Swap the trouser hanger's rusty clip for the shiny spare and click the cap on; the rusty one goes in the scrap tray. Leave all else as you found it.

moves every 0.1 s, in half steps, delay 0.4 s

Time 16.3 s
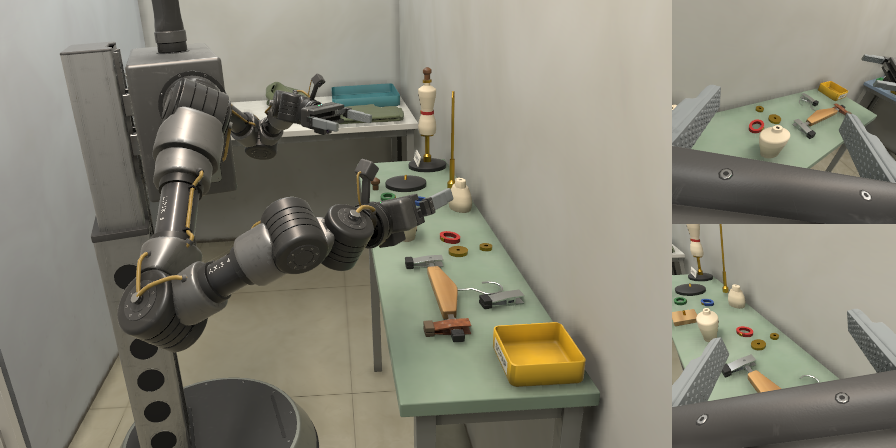C522 R530592490560507580577467445110e430612441 L506584608572507431431496428110e436615705

hold
B501500496
B504500486
B507500472
R500500497 B511500459
L503500497 B514499447
B516499437
R499502499 L500500497 B518499430
B520499426
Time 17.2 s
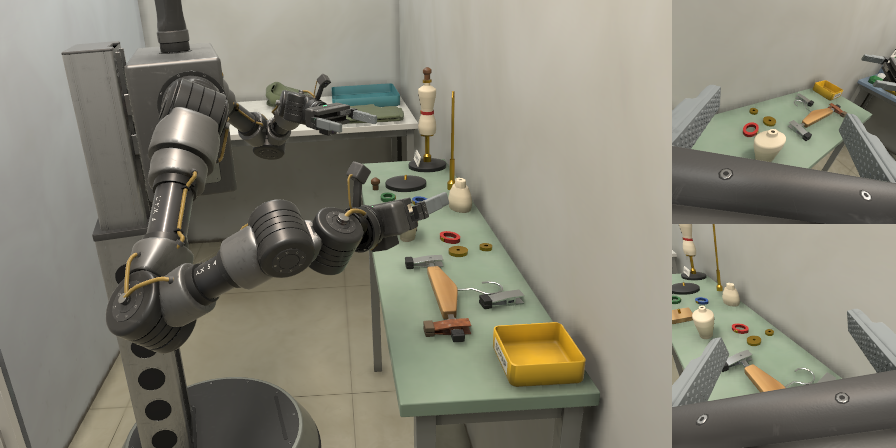C522 R527592484564507576574467441110e426612440 L510584603568507427427496432110e442615704

B521499424
B520499424
B519499428
B517499435
B515499445
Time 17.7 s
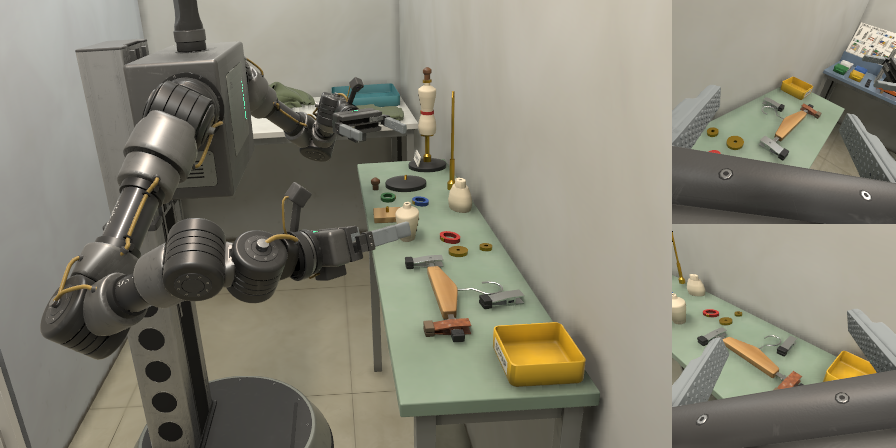C522 R510592456581507558557467425110e403612439 L523584576548507413413496451110e480615692

R501498501 B512499455
L500500503 B508499469
R501498501 B504500482
hold
R501498504 L498498504
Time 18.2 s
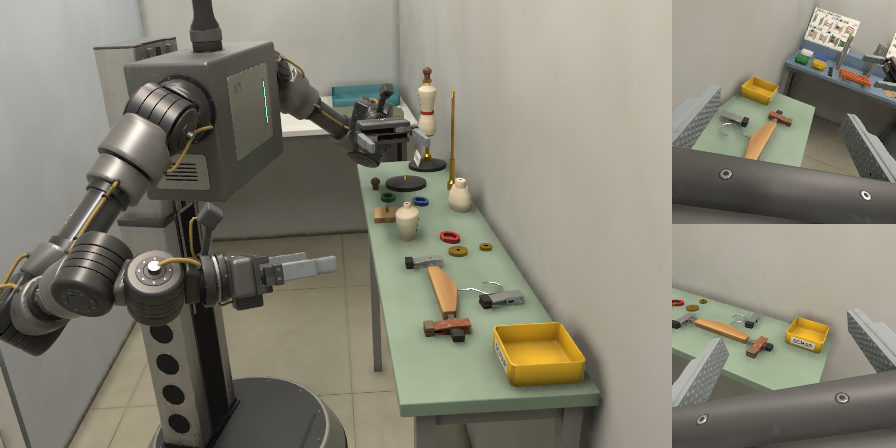C522 R487593435593507537537467413110e378612445 L529584548526507404404496474110e517615669

hold
hold
L501500499
R499500499
hold
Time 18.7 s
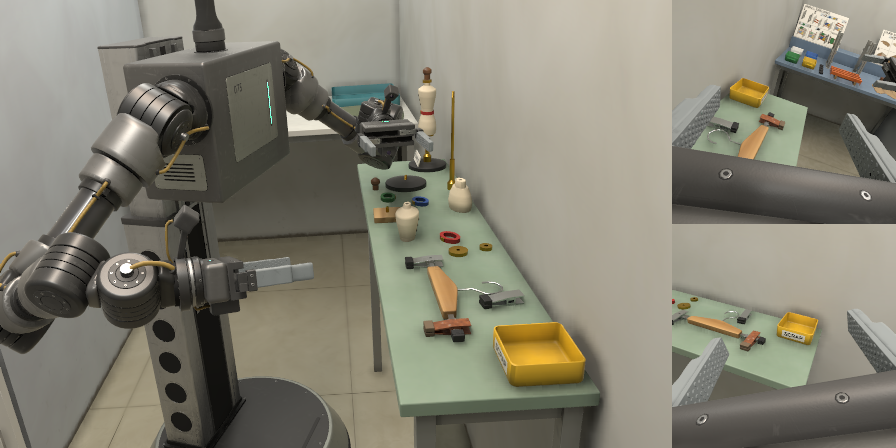C522 R483592432594507533533467412110e372612447 L529584543521507403402496478110e524615663

hold
R507504505498496504460 L502506496504498502460
R518512511497492508460 L505514490507494502460
R532522517495486515460 L509522483514490503460
R541530524493482522500 L511528479518488505460
R548532529490478525500 L514532477522486507460
R547532530489478526460 L514538477524486508460
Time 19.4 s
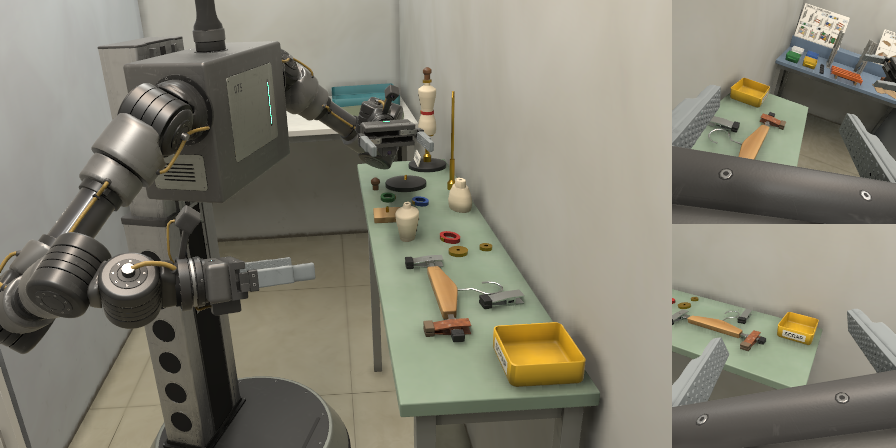C522 R483593432594508534535467412110e373611446 L529584543522508403403496478110e525615663

R539530524486480529460 L514536477524484508460
R532528520483486529468 L514536477524484508462
R529524517480488529500 L514536477524484508500
R528524515479490527500 L512536478522484509500
R522520512482492522500 L512530481518488508500
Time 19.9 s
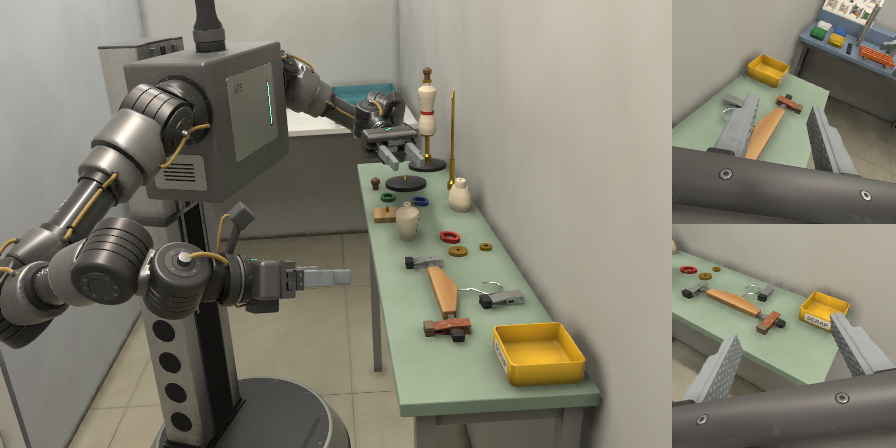C522 R493599438585525546552469421082e382599432 L531591538531523408405496468045e535607653

R517516509488496516500 L511524485515490508500
R516512512488496514500e533446480 L508522488512492508500e515432448
R515512508488496514500e537460485 L506520489511492506500e512434454
R515512505488496514500e544494489 L508522488512492508500e508438452
R518516505485496514500e557526494 L508522485512490508500e504438445
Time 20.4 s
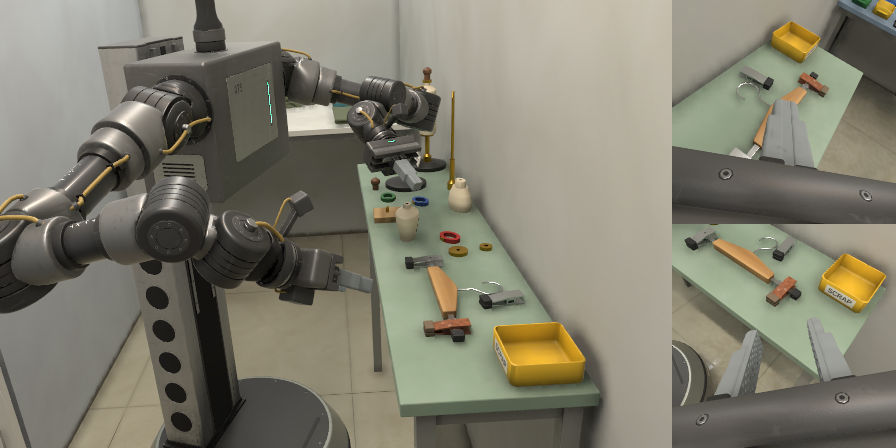C522 R502607443568555549570473434042e393577418 L535601531541544420412497453000e549583634

R521516511484494515500e571542497 L506524483512490508500e498444445
R525518512482494516500e584538499 L508526482517490509500e495444442
R530524515478492520500e602528501 L512534481519486512500e491442435
R542526522481484518500e607516504 L512538478521484514500e487442430
R553528531494474511500e602506507 L511540476521484514500e482450433
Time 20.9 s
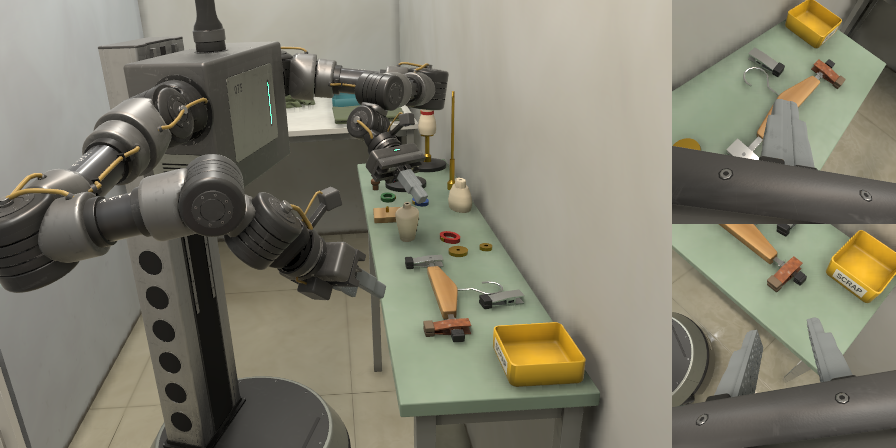C522 R506611445558568544576475439042e404571415 L537607528544554428416497446000e552567621

R559532535504470507500e597502511 L510538475519484515500e480456437
R562534538508468509500e601496518 L510536475521484516500e477462442
R561532537507466510500e608484523 L509534478519484518500e478466444
R555532533501466513500e611470529 L509534478518484516500e477480451
R548530529492470515500e609456533 L509532481518484516500
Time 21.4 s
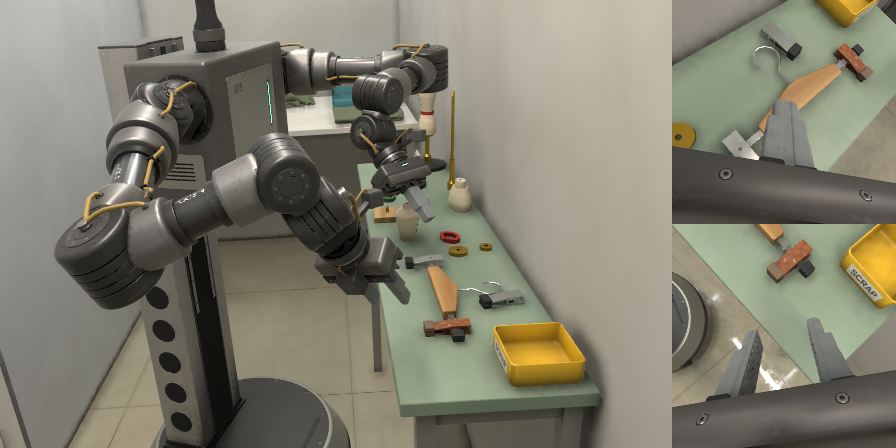C522 R515617450542581540586479453042e429577416 L540616522545569444423498436000e549553605

R544530524482474516500e607450540 L508532479516484518500
R544528522477476516500e604446548 L506532480516484518500e482508460
R546528520475478515500e601448557 L505530482513486518500e479496457
R539524516478482509500e583460554 L504522483511488515500e475492464
R526518511484486506500e556474543 L502516487508492509500
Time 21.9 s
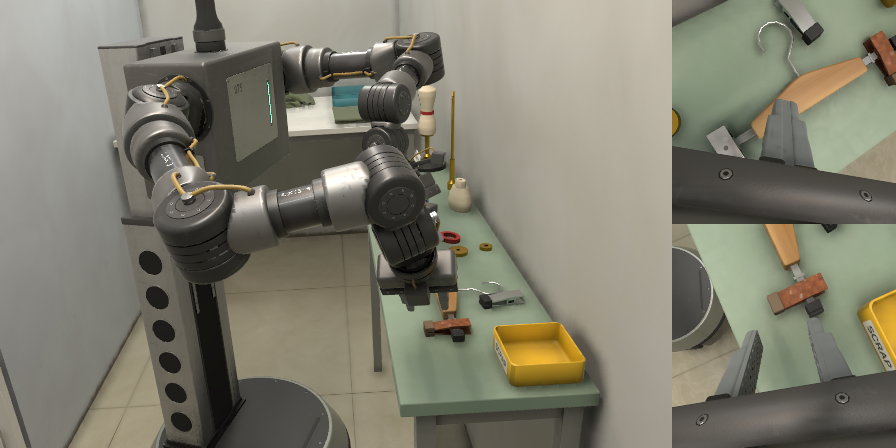C522 R530626459519583552598490481042e457572422 L543625516541584464434499425000e543547590

R514510506490492504500e533482527 L500510492505496506500
hold
hold
R500500500
R500500500
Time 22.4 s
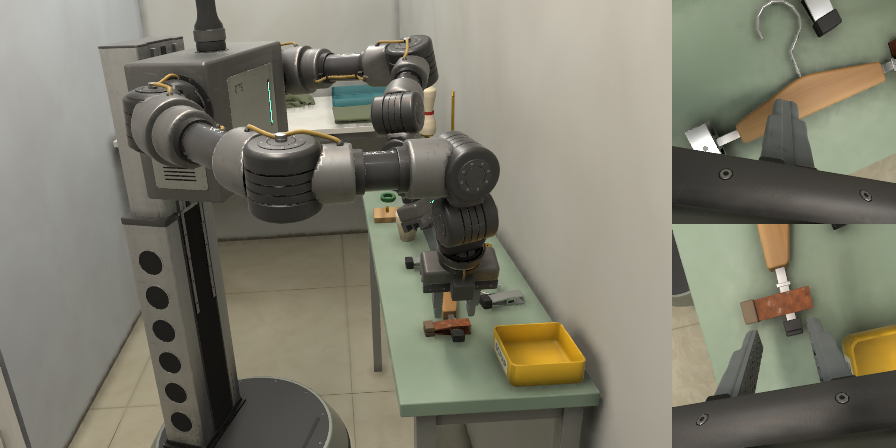C522 R541632463501593538600499500042e480560436 L544632511532592478443500418000e538547580

R501506501 L500504500
R503518500 L501514501500498500500
R503530500e506504503 L503524500
R503540500e504504504 L503532500499498499500
R503540500e507508505 L503532500
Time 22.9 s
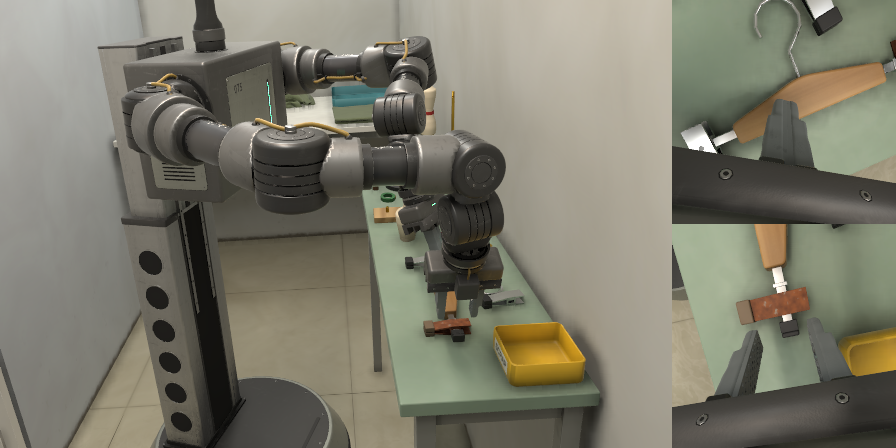C522 R542633463500593536600500501042e482559437 L544633510531593479444500417000e537548580

R501534501e501510504 L501526501
R500524500e501506501 L501518499
L500516500
L501520499
L501520499501500501500
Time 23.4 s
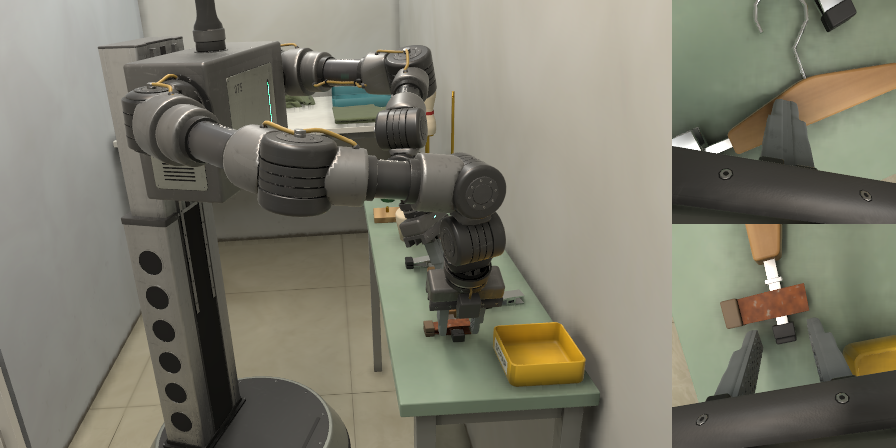C522 R542642463499593536600500501042e483561438 L545640510531593479445500416000e537553579

R501502499500500500460
R503502497500500500460
R503502497500500500460
hold
hold
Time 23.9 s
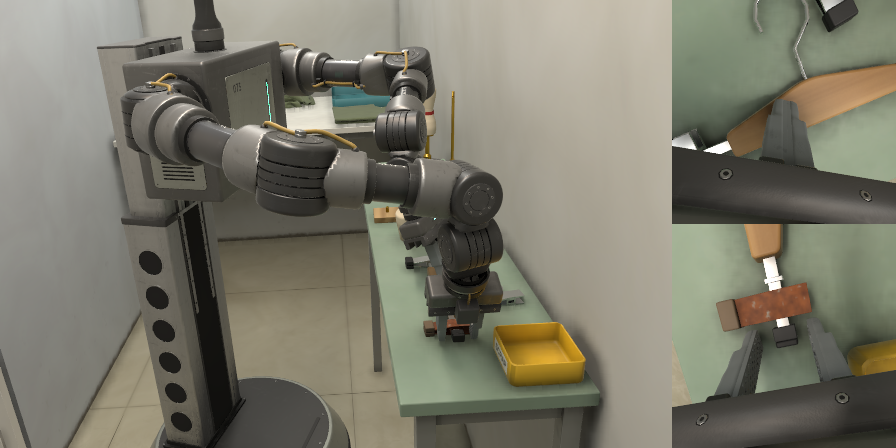C522 R542644464500593536600500501042e484562439 L545640510532592479445500416000e537554579

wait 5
R504504499
hold
hold
R506504492
R505504485
R504504478e500488500
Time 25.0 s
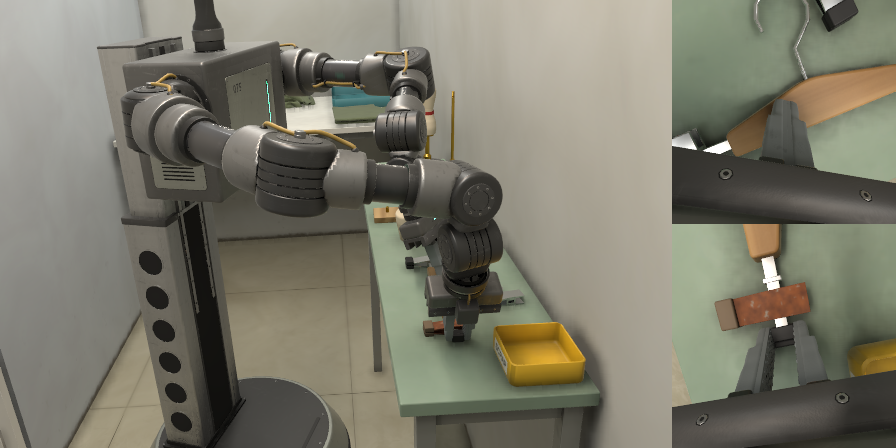C522 R542644464500593536600499501019e483562438 L545640510532592479445500416000e537554579

R502502479e497484500 L501520501
R502502482e500488500
R504502483e503492500
Re503494500
hold
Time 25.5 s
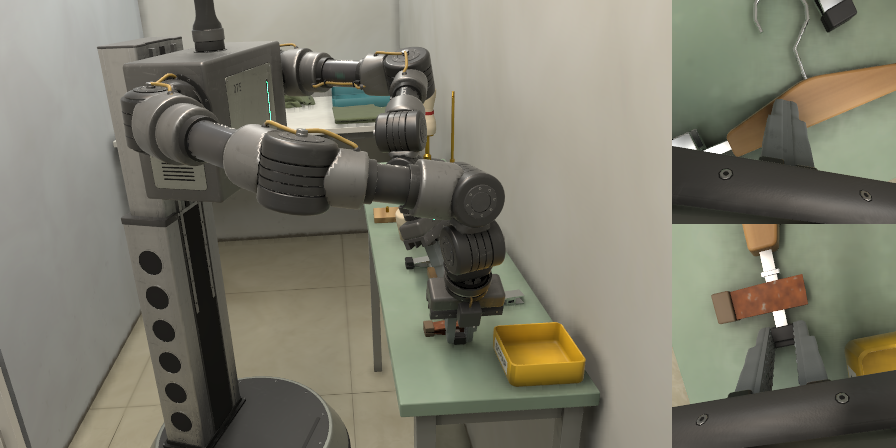C522 R542644461500593536600499501019e484561439 L545640510532592479445500416000e537554579

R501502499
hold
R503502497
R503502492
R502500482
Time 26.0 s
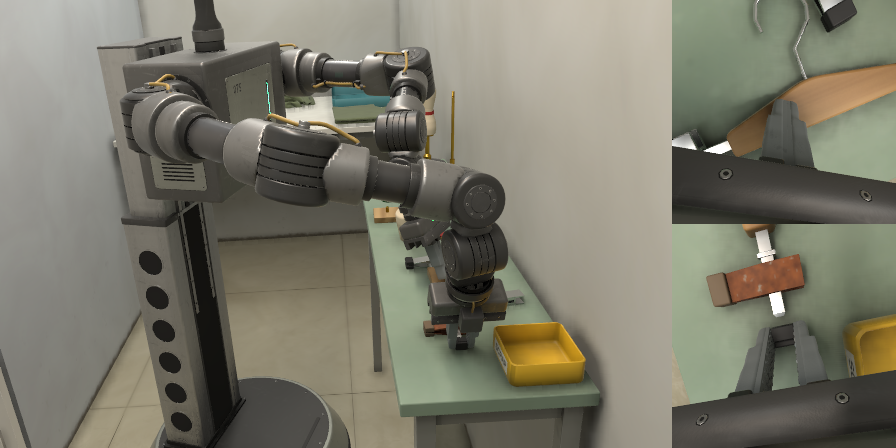C522 R542644458500593536600499501019e484559439 L545640510532592479445500416000e537554579

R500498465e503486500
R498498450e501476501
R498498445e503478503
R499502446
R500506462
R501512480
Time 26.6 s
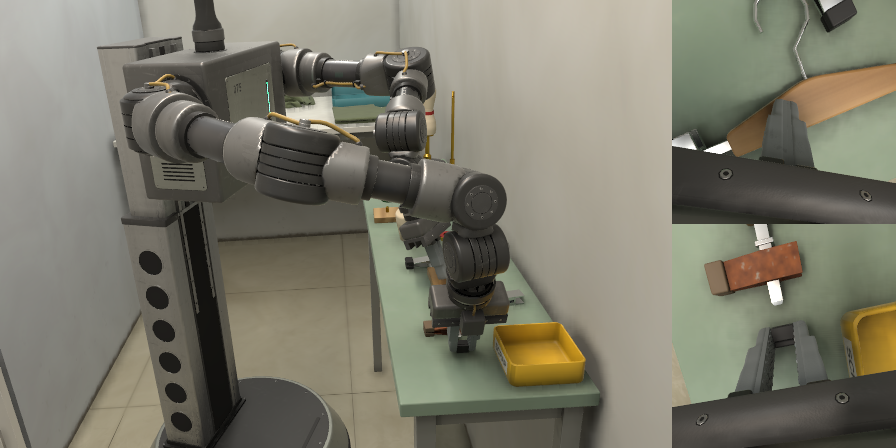C522 R542643454500593536600500501019e484558439 L545640510532592479445500416000e537554579

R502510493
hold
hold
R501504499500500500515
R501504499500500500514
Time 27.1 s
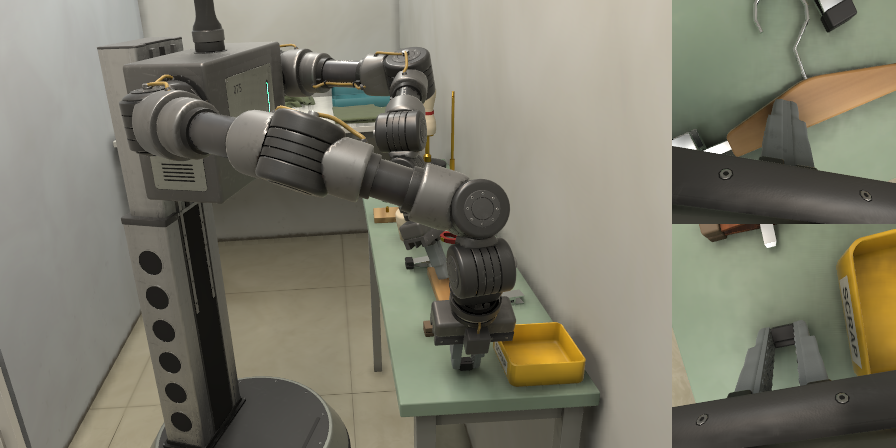C522 R541644444500593536600499501019e486556440 L545640510532592479445500416000e537554579

hold
hold
R504500499 L501518501
R503490500 L501510501
R501482501500502500507 L501498504
R500482508500514500500 L491482517
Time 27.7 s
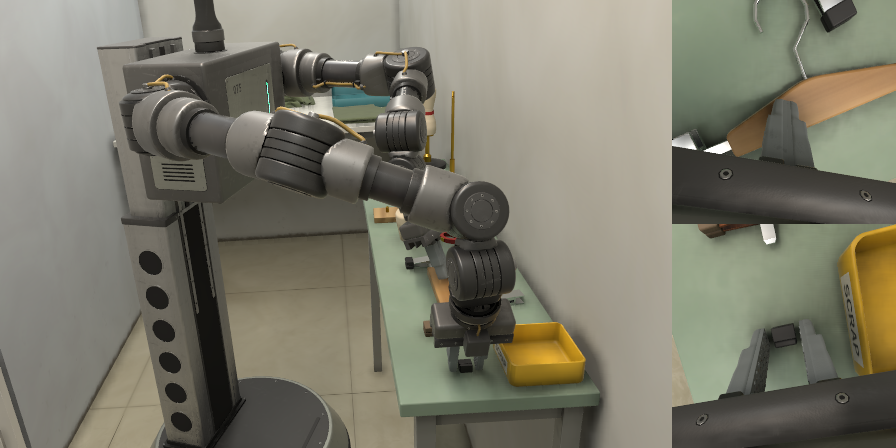C522 R541644443500593536600499501033e485556440 L545640510532592479445500416000e537554579

R499486517501528501500 L477466532
R496490522501534501500 L460466551e513456526
R496494525500536500500 L448478567e510454523
R498498524500538500500 L448488570e509456524
R498498524500538500500 L455490560e501456513
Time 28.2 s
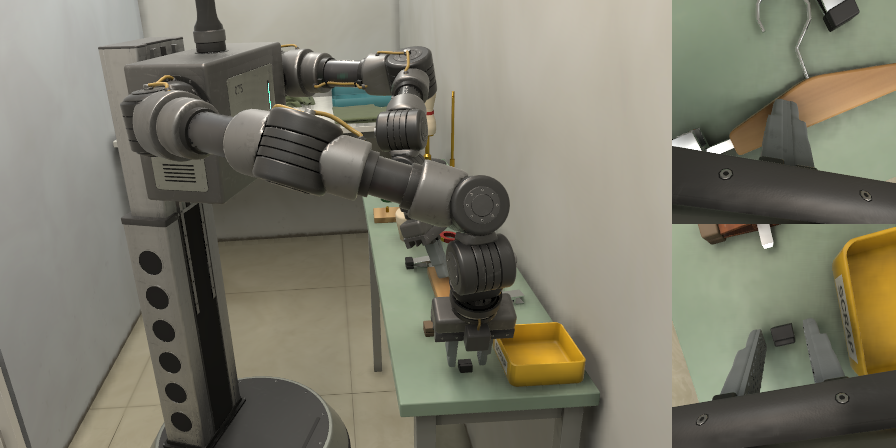C522 R542642444501593536600499499036e483554438 L545640511531593479445500416000e538553580

R498498524500536500500 L467494544e498464507
R498496524500536500500 L479496527
R498498521500538500500 L489500515
R498498521500538500500
R498498521501536499500
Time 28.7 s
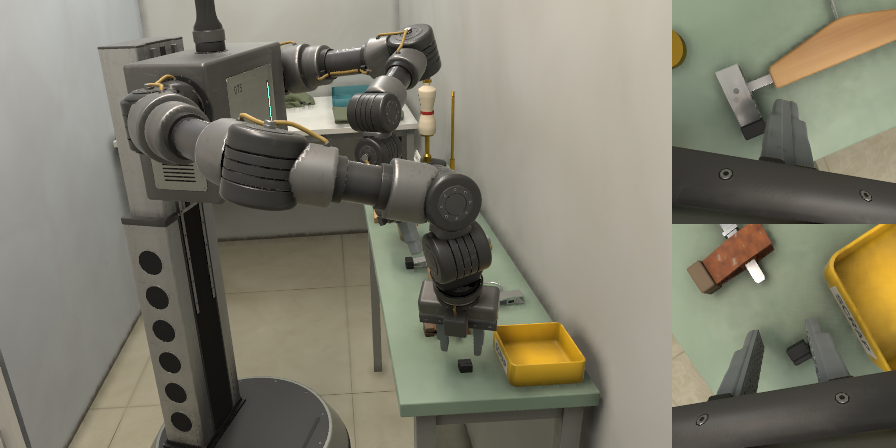C522 R541640450512594533594500465040e473556430 L532633526532592479445500416000e540541586

R498498521501536499500
R496498522500536500500
R496498522500538500500
R495498524500538500500
R495498524501536501500
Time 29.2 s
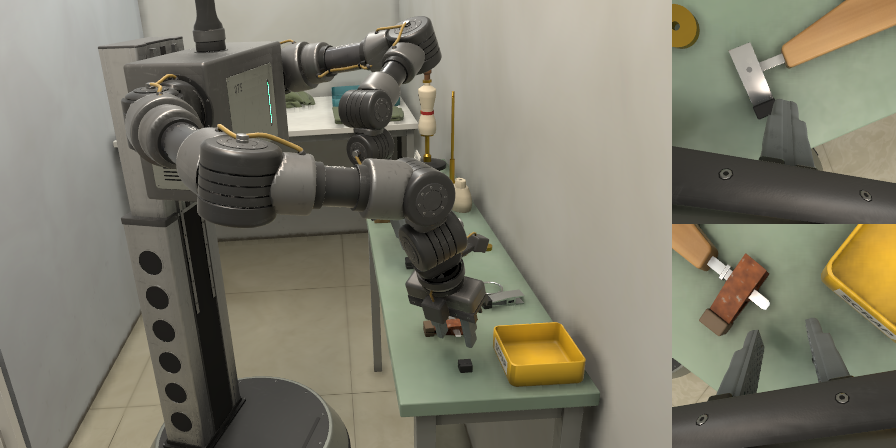C522 R540639456523593527576500435040e466559425 L530633530531593479445500416000e540539586

R496498522501536501500e506498503
R498498521500536500500e511498506
R496496520500536500500e511498506
R495498521500538500500
R496498520500538500500
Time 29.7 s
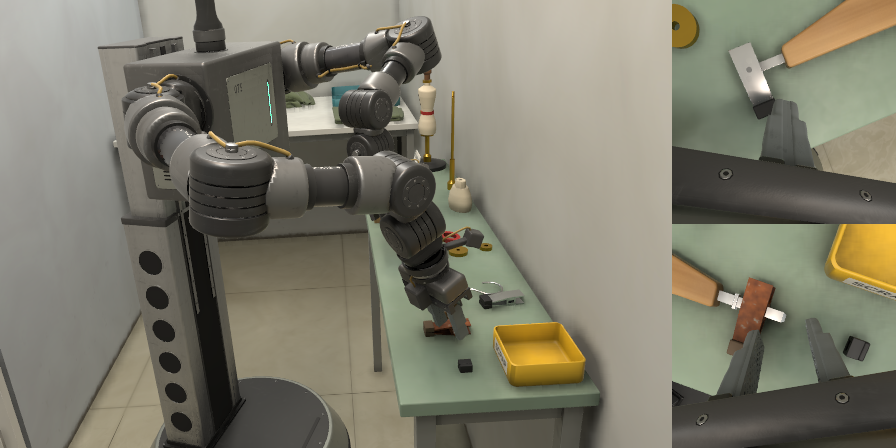C522 R539639462531593518550500413040e464561424 L530633530531593479445500416000e540539586

R495498521499536501500
R494498517499528501500
R498498513500522500500
R498500507
hold
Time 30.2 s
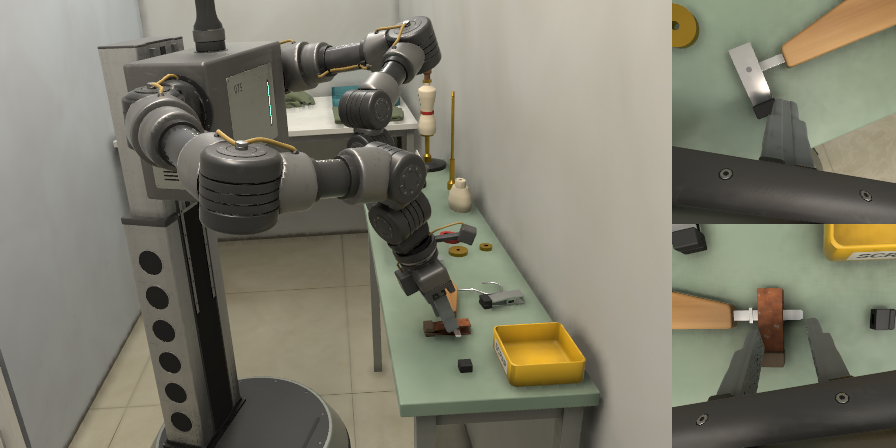C522 R538638467536593506518500402040e467561426 L530633530531593479445500416000e540539586

hold
hold
hold
hold
R499498501
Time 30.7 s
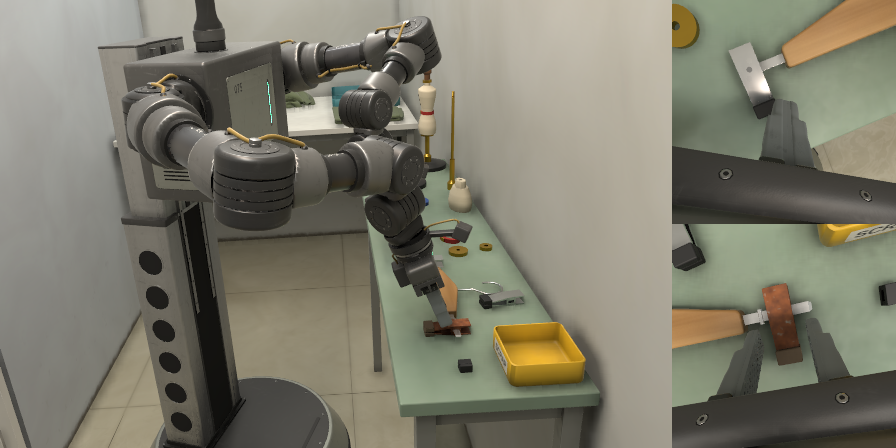C522 R538638470536593500501500400040e470561428 L530633530531593479445500416000e540539586

hold
R499498501
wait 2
R500506500
R499514501
R499522501
R499528501
R499526501500502500500
R499518501
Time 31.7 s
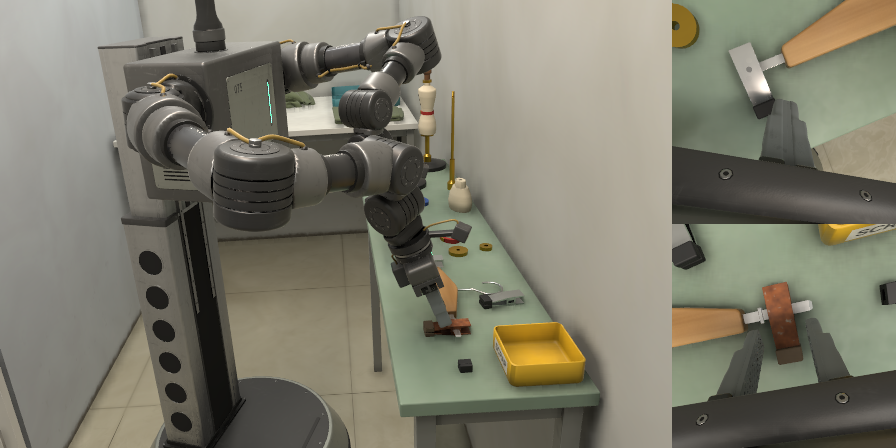C522 R537638470536593500502500400040e470561428 L530633530531593479445500416000e540539586

R500508500500500500500
hold
hold
hold
R499500501500500500460
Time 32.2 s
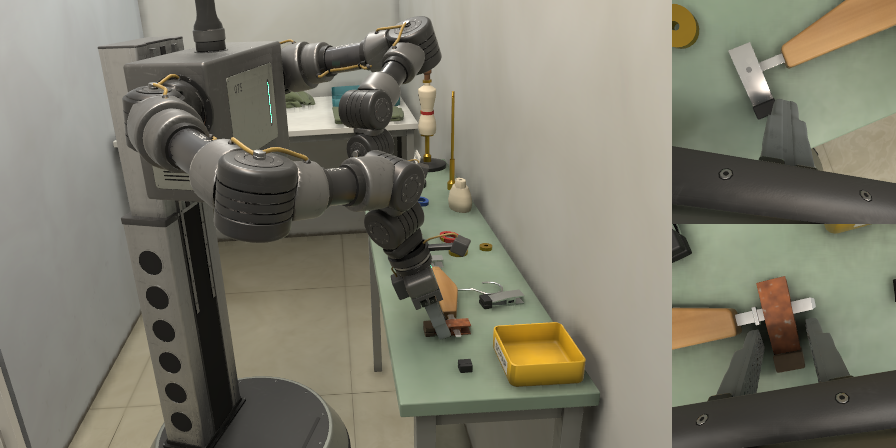C522 R537644470536593500501500400040e470565428 L530633530531593479445500416000e540539586

hold
hold
hold
hold
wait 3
R500500489
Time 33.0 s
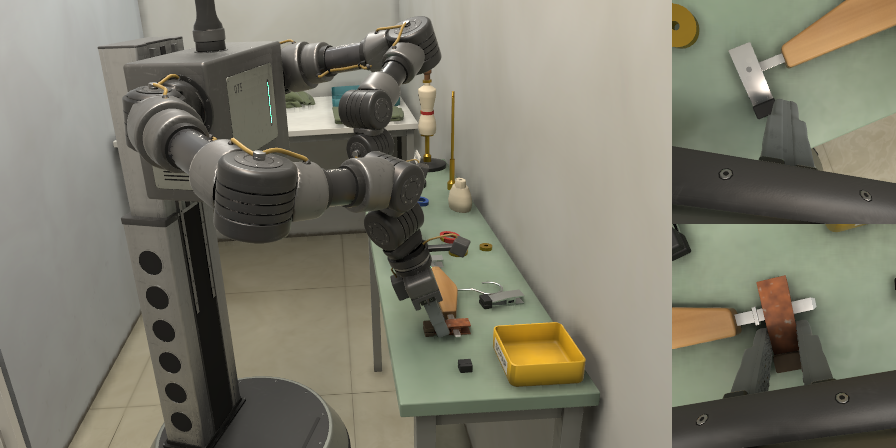C522 R537644470536593500501500400023e470565428 L530633530531593479445500416000e540539586

R501500477
R501500466
R500500459
R500500456
R500496459
R502480463
R508460471500504500500
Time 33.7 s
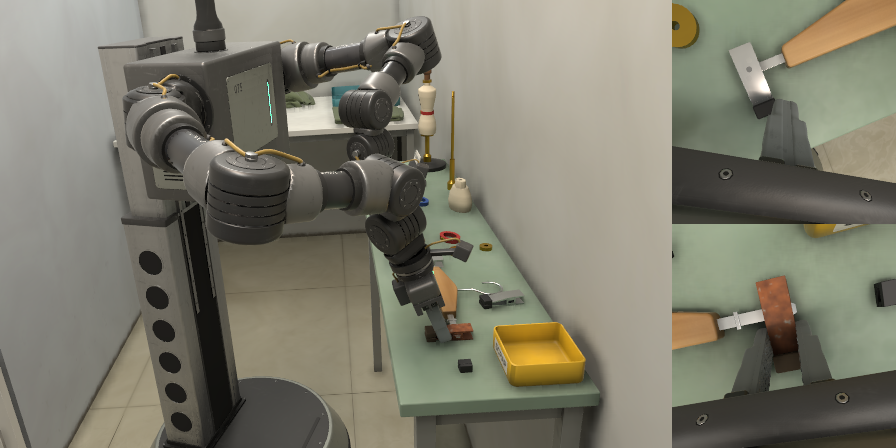C522 R537644465535594500501500400023e468565427 L530633530531593479445500416000e540539586

R522442474500516500500
R539434478500528500500e529458514
R556448470499534501500e547460525
R570464460499536501500
R571486465499534501500
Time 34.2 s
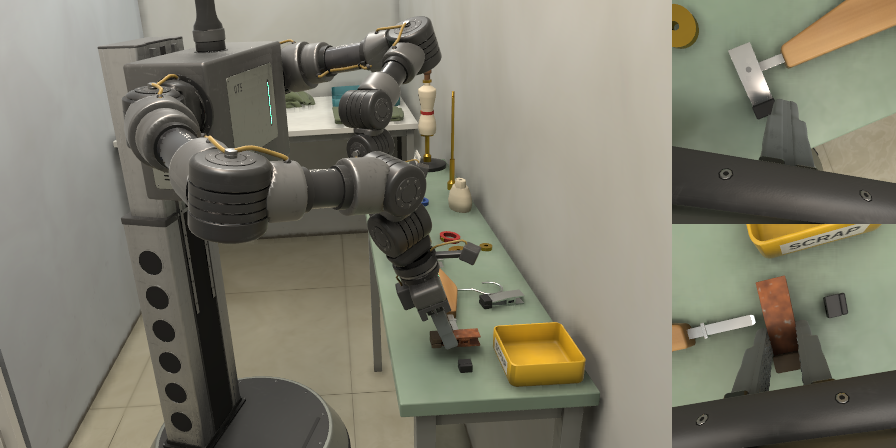C522 R538640456536593500500500400023e463562424 L530633530531593479445500416000e540539586

R572498475499532499500
R569508486499530499500
R564510490499530499500
R550510495499522499500
R530508497499514499500
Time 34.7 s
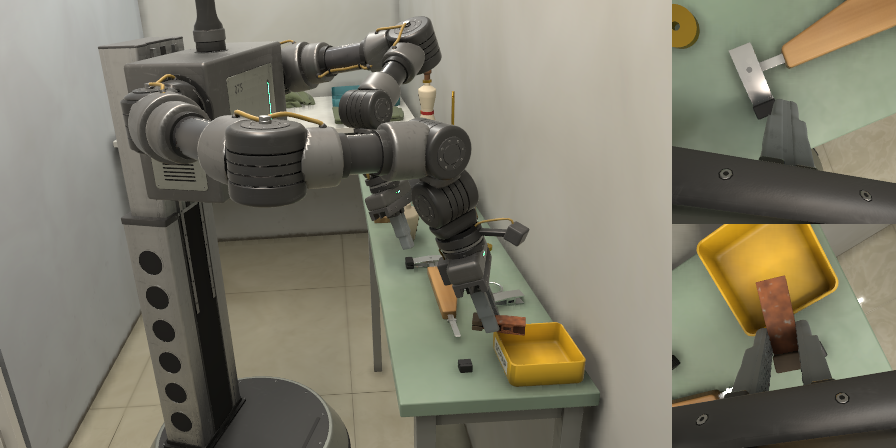C522 R555629447533594489469500405023e475555431 L530633530531593479445500416000e540539586

R514504498
hold
hold
R499500501
R499502501
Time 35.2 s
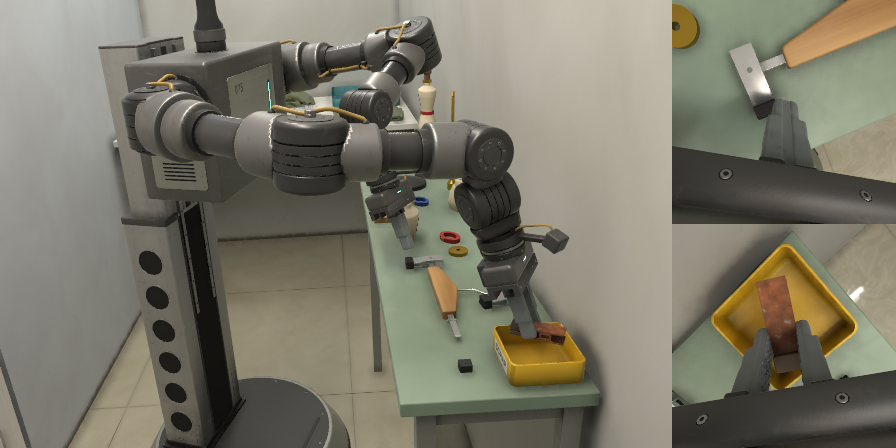C522 R567631445531593482451500413023e488556442 L530633530531593479445500416000e540539586

R499512501
R498524504
R498540504
R499548501
R500544500
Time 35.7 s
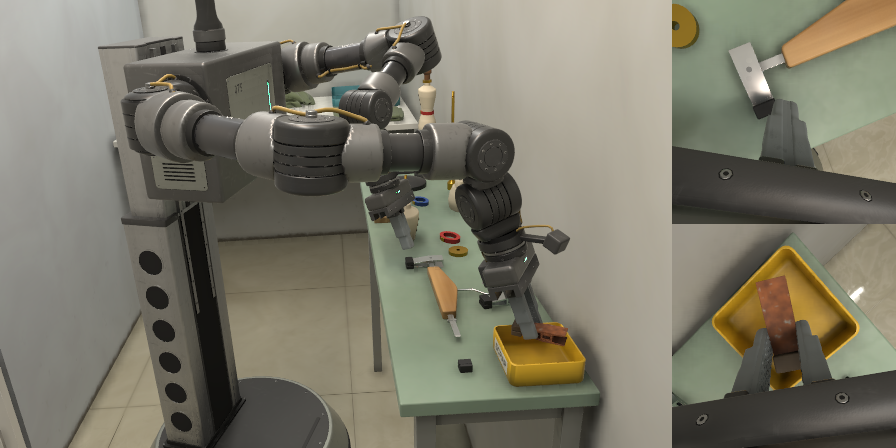C522 R568632445531593482451500413023e488556443 L530633530531593479445500416000e540539586

R500532500
R500516500
R499504501
hold
hold
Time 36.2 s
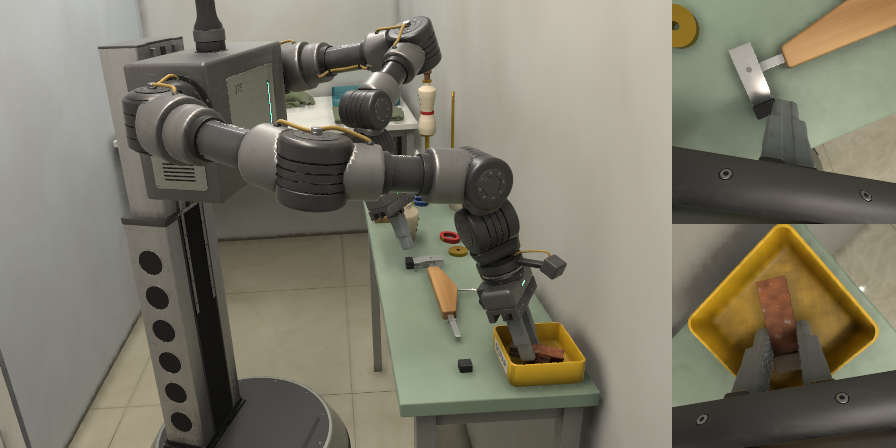C522 R567642445531593482450500413023e489562444 L530633530531593479445500416000e540539586

R500502500500500500515
R500500500500500500514
hold
hold
R500498500
R500486500
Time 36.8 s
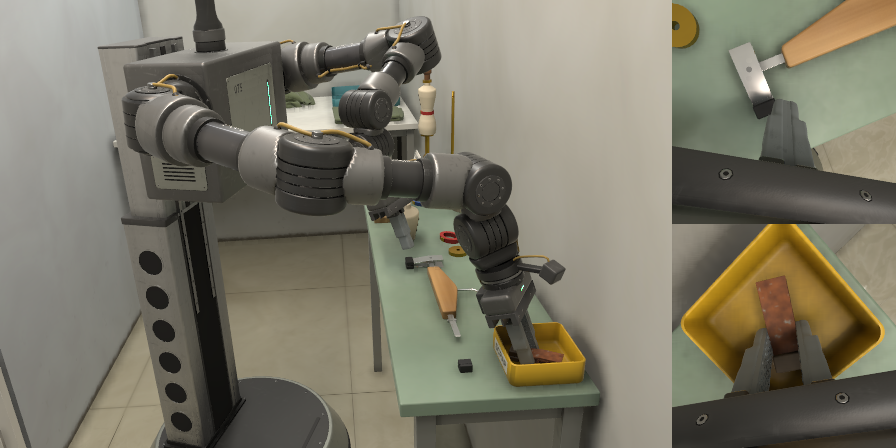C522 R567643445531593482451500413023e489563444 L530633530531593479445500416000e540539586

R501470501500500500540
R503448503500504500540
R502432509500510500540
R500448527500522500540
R501474548500530500540e531474534
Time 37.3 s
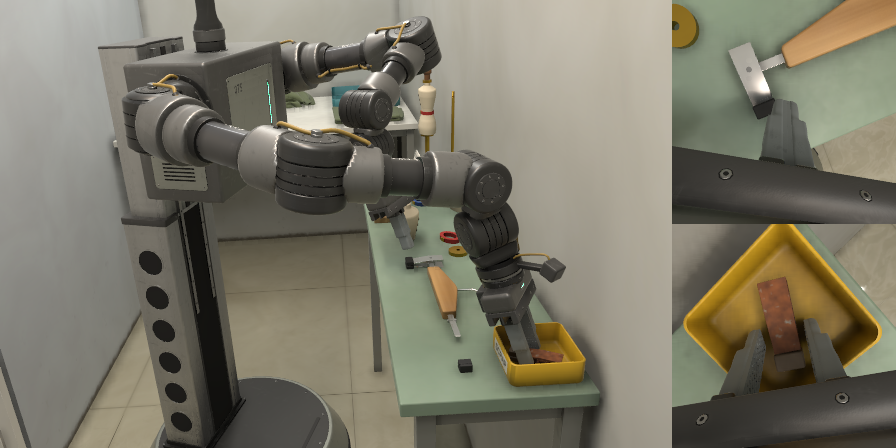C522 R567642445531593482451500413037e488563444 L530633530531593479445500416000e540539586

R500500568499532501527e540474550 Le500502500
R501510581499532501500e543474561
R498514578499534501500e545482567
R497510562499536501500e540484567
R499510558500536500500e540490570
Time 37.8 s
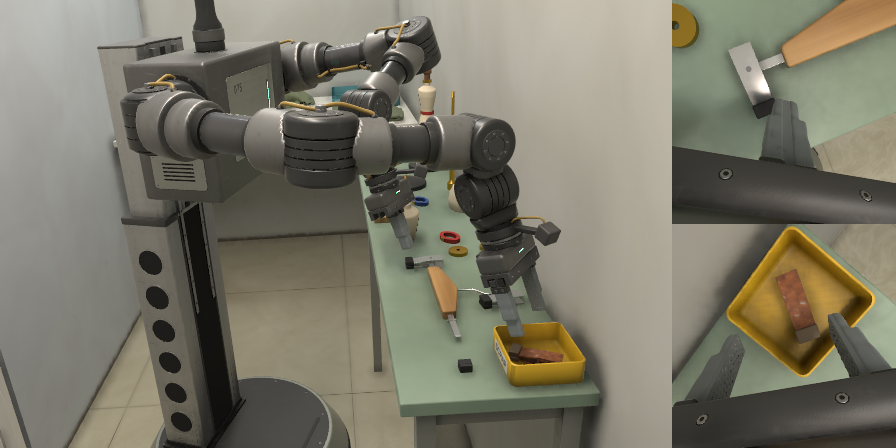C522 R567630451529593478439500421078e492555447 L529633530531593479445500416000e540539586

R500512559500538500500e539492578
R503512565500540500500e539486589
R501514569499540501500e537494599
R501512572497538500500e531502599
R501514569499534499500e524508594
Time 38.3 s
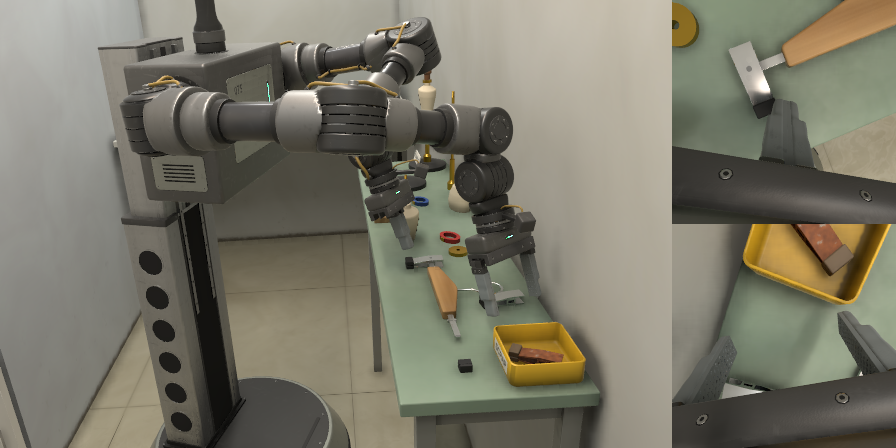C522 R567633470519593469415500447094e503551464 L530633530531593479445500416000e540539586

R502510552500526500500e516506580
R500504533500518500500e509506551
R501502516e503502524
Re501502507
hold
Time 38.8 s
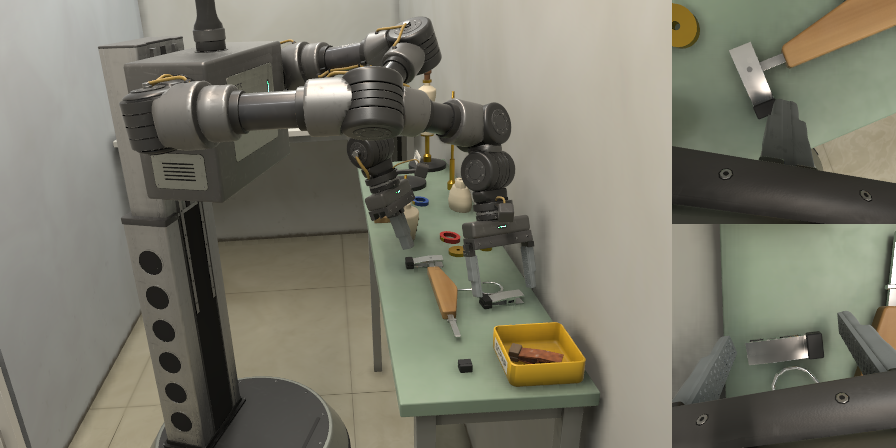C522 R568637488508593464402500478094e511550489 L530633530531593479445500416000e540539586

hold
hold
hold
R500512500
R499524501
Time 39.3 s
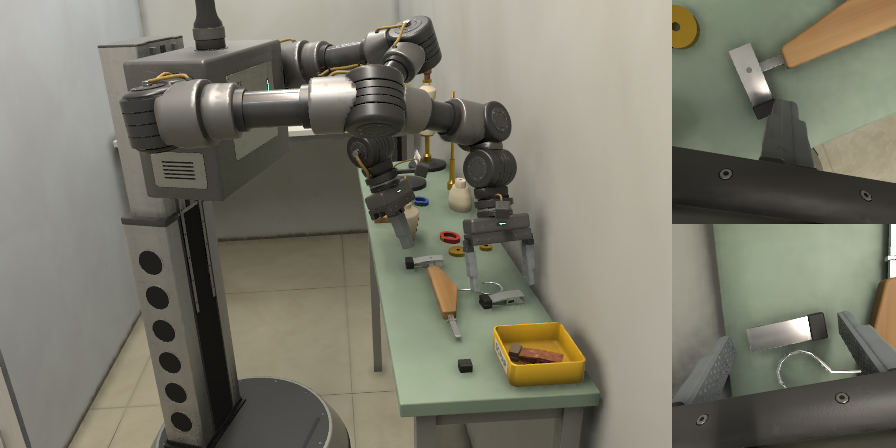C522 R568638491506593463401500484094e512551495 L530633530531593479445500416000e540539586

R499530501
R500528500
R500518500
hold
R499500501
R499500501500502500460
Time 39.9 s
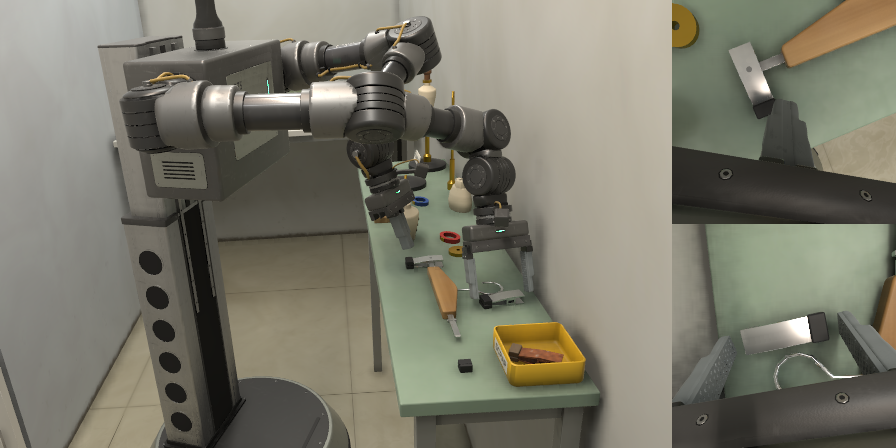C522 R568641491506593463401500483094e513554496 L530633530531593479445500416000e540539586

R500500500500502500460
R500500500500500500460
R500498500500500500460
R500498500500500500490
R500500500500500500490
